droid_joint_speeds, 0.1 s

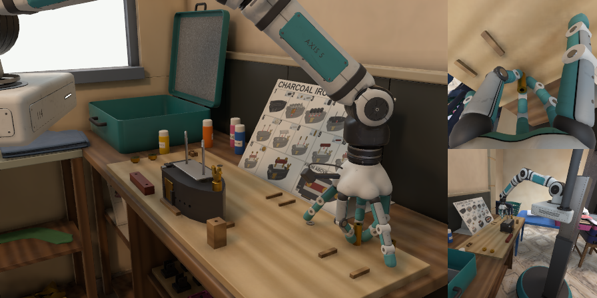R joints 5 67 66 0 47 -30, 723 -56 39, 0 0 -100, 91 42 0, 11, tips 0 -13 146, 101 -33 139, 8 10 147, -8 12 146, -102 -33 138. Torso joints 768. Base. Camera 398 -746 428, 10 95 -29, 99 -10 -1

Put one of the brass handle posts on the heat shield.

[0.00, 0.00, 0.00, 0.00, 0.00, 0.00, 1.00, 0.000, 0.000, 0.000, -0.010, 0.013, 0.017, 0.000, 0.000, 0.000, 0.000, 0.000, 0.000, 0.018, 0.006, 0.013, 0.000, 0.000, 0.000, 0.00]
